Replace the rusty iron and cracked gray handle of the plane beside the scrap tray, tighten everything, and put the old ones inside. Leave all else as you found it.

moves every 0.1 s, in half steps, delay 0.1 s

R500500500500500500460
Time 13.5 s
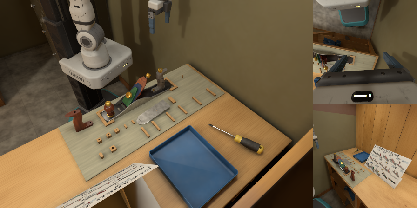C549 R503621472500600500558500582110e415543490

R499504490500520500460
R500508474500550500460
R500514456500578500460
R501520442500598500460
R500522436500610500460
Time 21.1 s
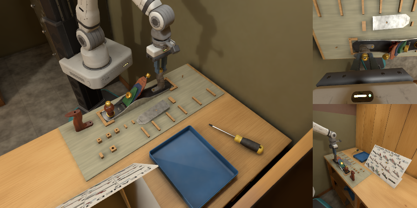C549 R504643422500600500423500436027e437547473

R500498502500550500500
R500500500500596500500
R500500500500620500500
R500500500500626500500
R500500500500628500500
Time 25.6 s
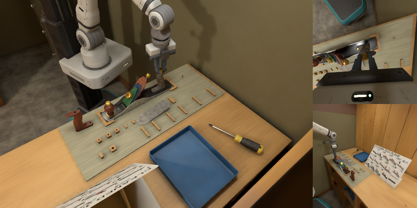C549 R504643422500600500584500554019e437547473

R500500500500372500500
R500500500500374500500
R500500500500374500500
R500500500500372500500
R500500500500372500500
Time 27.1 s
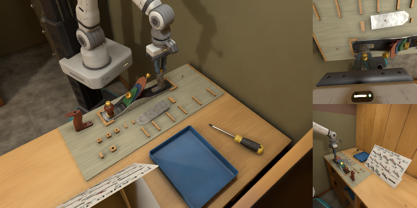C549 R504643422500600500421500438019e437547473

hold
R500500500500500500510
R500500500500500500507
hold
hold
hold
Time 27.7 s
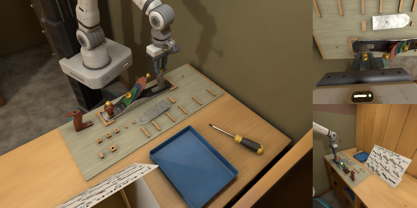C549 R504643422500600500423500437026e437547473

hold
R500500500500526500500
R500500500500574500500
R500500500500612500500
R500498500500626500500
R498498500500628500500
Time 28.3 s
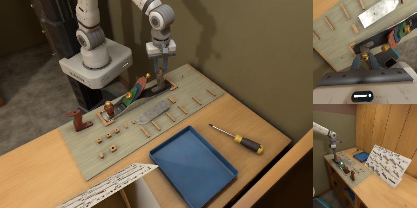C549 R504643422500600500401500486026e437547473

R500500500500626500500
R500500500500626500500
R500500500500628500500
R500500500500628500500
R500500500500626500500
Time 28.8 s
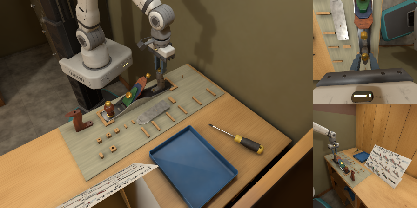C549 R504643422500600500445500584026e437547473

R500500500500626500500
R500498502500628500500
R500500502500628500500
R500500500500626500500
R500500500500626500500
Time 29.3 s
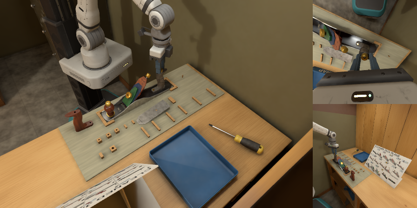C549 R504643422500600500551500586026e437547473

R500498500500628500500
R500500500500628500500
R500500500500626498500
R498500500500626498500
R498498500500628498500
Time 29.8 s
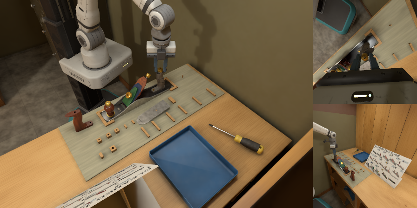C549 R504643422500600500600500492026e437547473

R500500500502628500500
R502500500502626500500
R500500500500626500500
R500500500500628500500
R500500500500600500500
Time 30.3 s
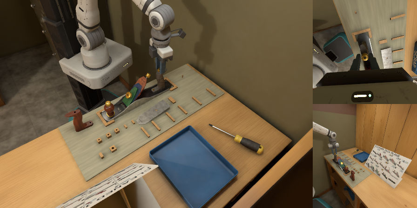C549 R504643422500600500536500407026e437547473

R500500500500552500500
hold
hold
R500500500500500500500
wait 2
R500498500500500500489
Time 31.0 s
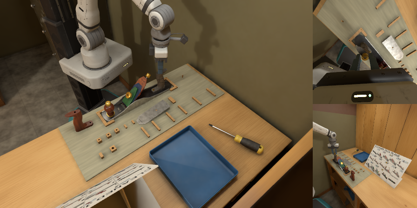C549 R504643422500600500502500400026e437547473

hold
hold
R500500500
hold
hold
R500500500500472500500
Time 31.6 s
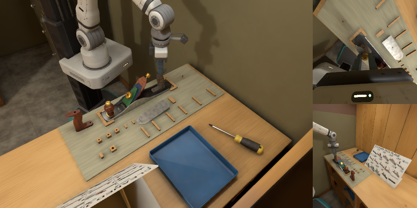C549 R504643422500600500502500400019e437547473

R500500500500426500500
R500500500500390500500
R500500500500376500500
R500500500500372500500
R500500500500372500500
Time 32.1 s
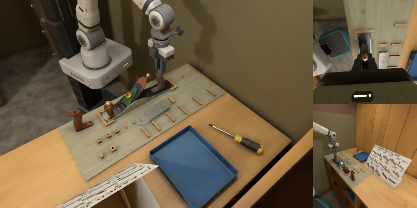C549 R504643422500600500571500430019e437547473

R500500500500372500500
R500500500500374500500
R500500500500374500500
R500500500500372500500
R500500500500372500500
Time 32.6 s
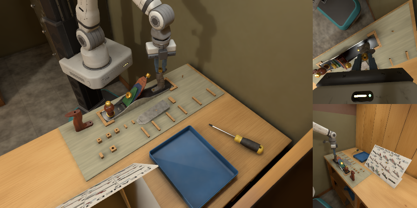C549 R504643422500600500594500533019e437547473

R500500500500372500500
R500500500500374500500
R500500500500374500500
R500500500500372500500
R500500500500372500500
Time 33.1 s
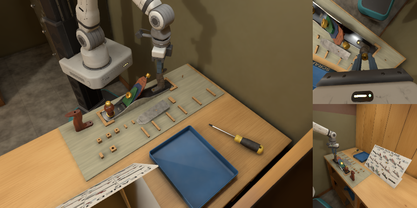C549 R504643422500600500511500599019e437547473

R500500500500372500500
R500500500500374500500
R500500500500374500500
R500500500500372500500
R500500500500372500500
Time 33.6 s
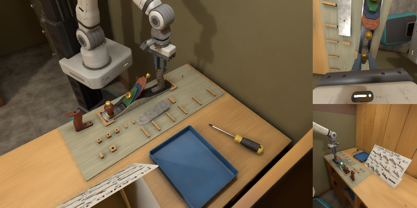C549 R504643422500600500415499553019e437547473

R500500500500372500500
R500500500500374500500
R500500500500374500500
R500500500500400500500
R500500500500446500500
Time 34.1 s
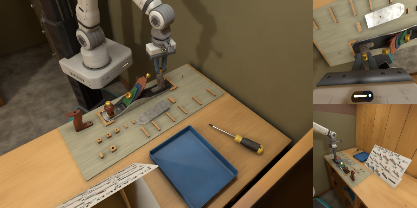C549 R504643422499600500415500448019e437547473

hold
hold
hold
R500500500500500500510
R500500500500500500507
hold
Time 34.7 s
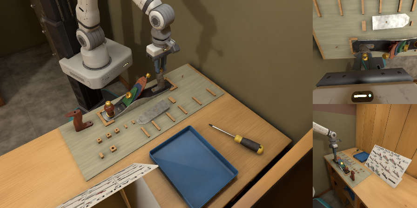C549 R504643422499600500423500437019e437547473

hold
R500500500500526500500
R500500500500574500500
R500500500500612500500
R500500500500626500500
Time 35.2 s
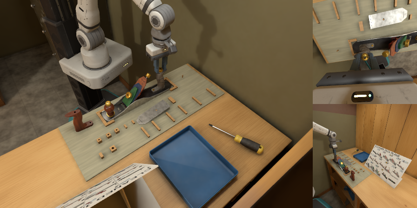C549 R504643422499600500411500455026e437547473

R500500500500628500500
R498500500500628500500
R498498500498626500500
R500498500498626500500
R502500500500626500500
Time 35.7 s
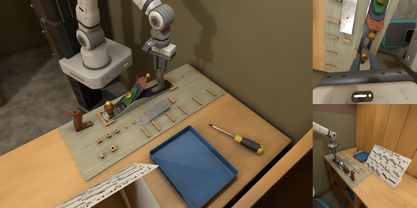C549 R504643422500600500420500561026e437547473

R500500500500628500500
R500500500500628500500
R500498500500628500500
R500500500500626500500
R500500500500626500500
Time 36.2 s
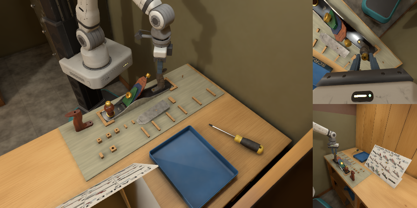C549 R504643422499600500520500598026e437547473

R500500502500626498500
R500500500500628498500
R498500500500628500500
R500500500500628500500
R500500500500626500500
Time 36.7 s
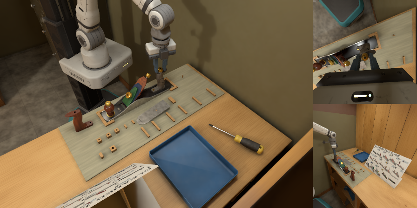C549 R504643422500600500597500525026e437547473

R500498500500626500500
R500498500500626500500
R500500500500628498500
R500500500500600498500
R500500500500554500500
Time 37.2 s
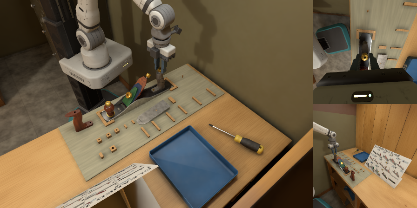C549 R504643422499600500564500424026e437547473

hold
R500500500
hold
hold
R500500500500500500489
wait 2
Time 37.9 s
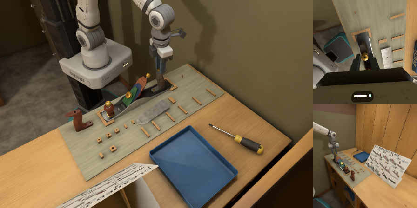C549 R504643422499600500545500410026e437547473

hold
hold
hold
R500500500500492500496
R500500500500450500500
R500500500500404500500
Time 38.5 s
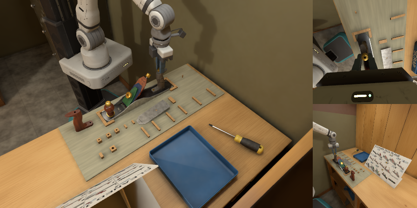C549 R504643422499600500549500413019e437547473

R500500500500378500500
R500500500500374500500
R500500500500372500500
R500500500500372500500
R500500500500372500500
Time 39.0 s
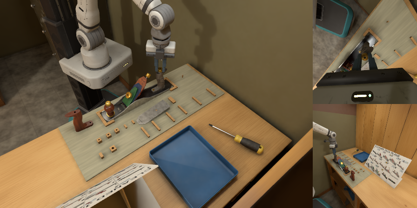C549 R504643422500600500600500501019e437547473

R500500500500374500500
R500500500500374500500
R500500500500374500500
R500500500500372500500
R500500500500372500500
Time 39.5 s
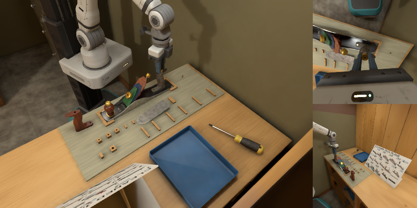C549 R504643422500600500543500590019e437547473

R500500500500372500500
R500500500500374500500
R500500500500374500500
R500500500500372500500
R500500500500372500500
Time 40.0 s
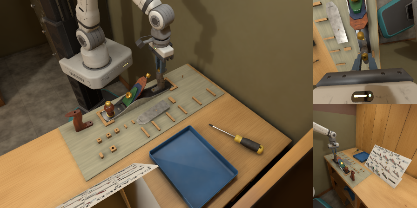C549 R504642422500600500437500578019e437547473

R500500500500372500500
R500500500500372500500
R500500500500374500500
R500500500500374500500
R500500500500382500500
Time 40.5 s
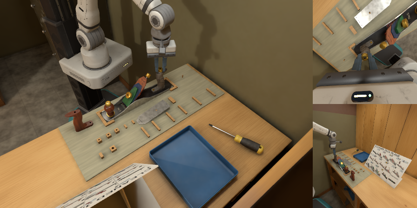C549 R504642422500600500403500478019e437547473

R500500500500422500500
R500500500500468500500
hold
hold
R500500500500500500510
R500500500500500500507
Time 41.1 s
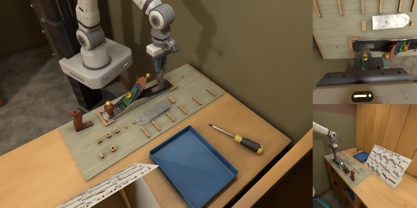C549 R504642422499600500423500437019e437547473

hold
hold
R500498500500508500500
R500498500500550500500
R500500500500596500500
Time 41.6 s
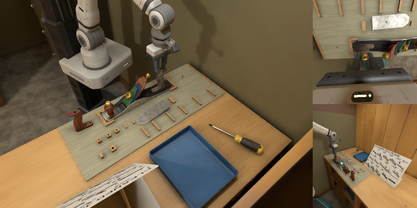C549 R504642422499600500422500438026e437547473

R500500500500622500500
R498500500500626500500
R498500500500626500500
R500500500500626500500
R502500500500628500500
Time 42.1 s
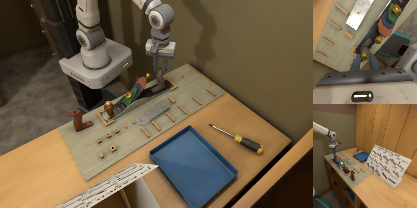C549 R504642422500600500405500531026e437547473

R500500500500628500500
R500500500500628500500
R500498500500626500500
R500498500500626500500
R500500500500626500500
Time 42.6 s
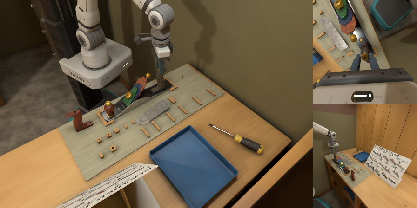C549 R504642422500600500486500599026e437547473

R500500500500628500500
R500500500500628500500
R500500500500628500500
R500500500500626500500
R500500500500626500500
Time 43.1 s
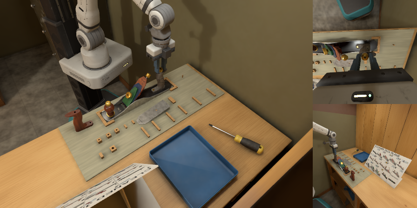C549 R504642422500600500583501555026e437547473

R498498500500626498500
R498498500500628498500
R500500500500628500500
R502500500502628500500
R500500500500618500500
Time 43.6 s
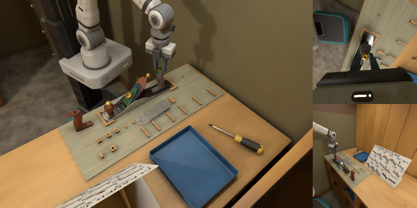C549 R504642422500600500586500449026e437547473

R498500500500576500500
R500500502500532500500
hold
hold
R500500500500498500494
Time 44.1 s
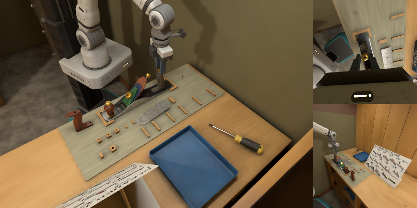C549 R504642422499600500545501410026e437547473

hold
hold
hold
R498498500500500500494
hold
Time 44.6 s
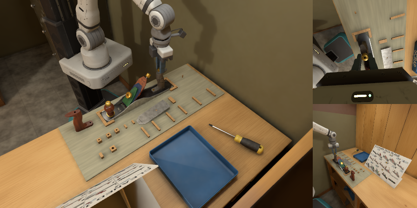C549 R504642422499600500545501411020e437547473

R498498500500492500500
R498498500500450500500
R500498500500404500500
R500498500500380500504
R500498500500374500500
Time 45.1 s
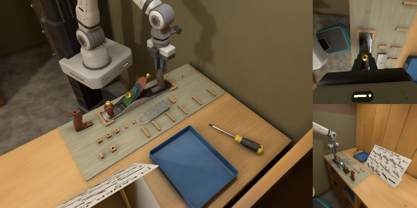C549 R504642422499600500579501439019e437547473

R500498502500372500504
R500498502500372500500
R500498502500374500500
R500498502500374500500
R498498502500372500500
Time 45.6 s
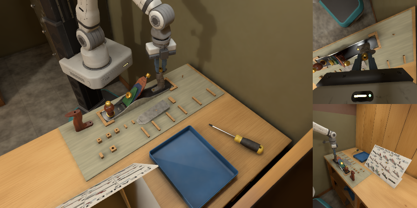C549 R504642422500600500590500544019e437547473

R498498502500372500500
R498498500500374500500
R498498500500374500500
R498498500500372500500
R498498500500372500500
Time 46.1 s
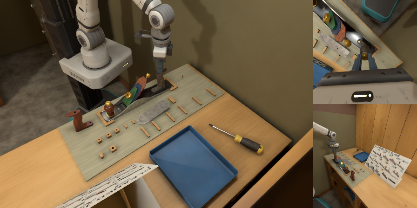C549 R504642422500600500499500600019e437547473

R498498500500372500500
R498498500498374500500
R498498500498374500500
R498498500500372502500
R498498500500372502500
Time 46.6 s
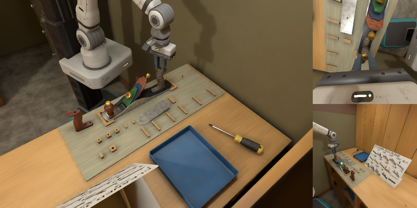C549 R504642422500600500410500543019e437547473

R500500500500372500500
R500500500500374500500
R500500500500382500500
R500496500500422500500
R500494500
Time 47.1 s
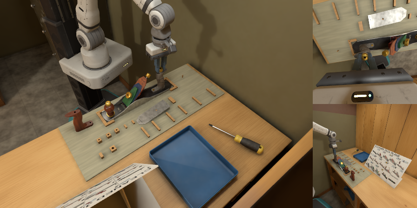C549 R504642422499600500419499441019e437547473

R500494500
hold
hold
R504478498
R513466493
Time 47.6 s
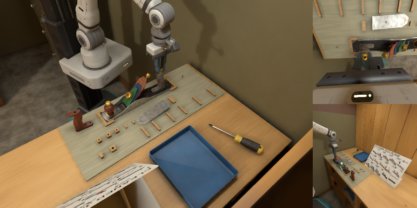C549 R504641422499600500423500437019e437547473

R541490482500502500500
R566534474500504500500
R574572471
R564588476500502498500
R549598483500502498500
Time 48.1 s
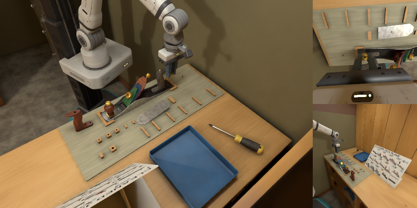C549 R517647417499600500421499438019e446551467

R539598490
R524582496498502498500
R510560501
R502542502500502498500
R500532500
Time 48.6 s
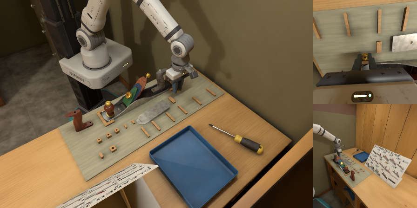C549 R524667415500600500420500439019e459559459

R500520498
hold
hold
R500502500500500502510
hold
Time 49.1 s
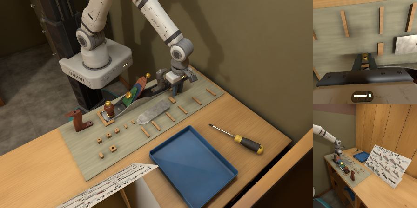C549 R524670415500600500420500440019e461560458

hold
hold
R498494500
R500476500
R502458498500508498500
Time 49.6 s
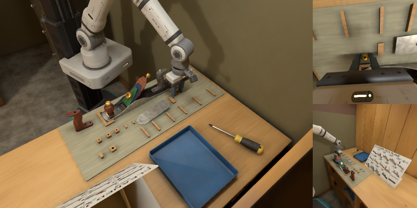C549 R524670415499600500420500440029e461560458

R511452489497540494500
R522460474497576492500
R538472454497598490500
R551486441499604488500
R562494430499606486500
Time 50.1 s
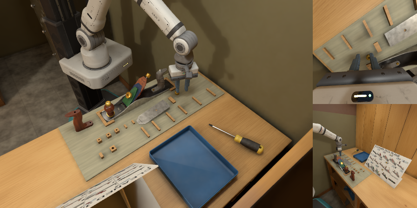C549 R530660408505600497401504489029e459559458

R565500426500606484500
R567506419502604484500
R569508417504604482500
R571510417506604479500
R573510419508604479500
